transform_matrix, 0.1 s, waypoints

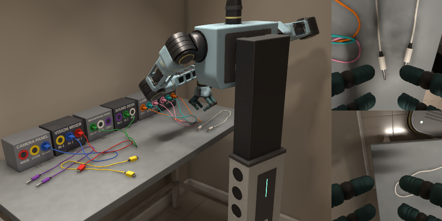R 330 -369 141, 0 0 -100, -25 97 0, 24, tips 19 -20 109, 19 20 109, -19 20 109, -19 -20 109. L 301 -47 94, -1 0 -100, -92 -38 1, 24, tips 19 20 109, 19 -20 109, -19 -20 109, -19 20 109. Base. Camera -907 904 641, 81 -49 -33, -53 -85 -4
right matrix: -0.968 -0.252 -0.002 0.330 -0.252 0.968 0.004 -0.369 0.001 0.004 -1.000 0.141; gripper: 0.024; thumb: 0.019 -0.020 0.109; index: 0.019 0.020 0.109; middle: -0.019 0.020 0.109; ring: -0.019 -0.020 0.109
left matrix: 0.385 -0.923 -0.006 0.301 -0.923 -0.385 -0.002 -0.047 0.000 0.006 -1.000 0.094; gripper: 0.024; thumb: 0.019 0.020 0.109; index: 0.019 -0.020 0.109; middle: -0.019 -0.020 0.109; ring: -0.019 0.020 0.109
base: 0.000 0.000 0.000

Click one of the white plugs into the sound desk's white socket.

right matrix: -0.968 -0.252 -0.002 0.330 -0.252 0.968 0.005 -0.371 0.000 0.005 -1.000 0.141; gripper: 0.025
left matrix: 0.385 -0.923 0.001 0.302 -0.923 -0.385 -0.002 -0.048 0.002 0.000 -1.000 0.090; gripper: 0.025; middle: -0.019 -0.021 0.110; ring: -0.019 0.021 0.109
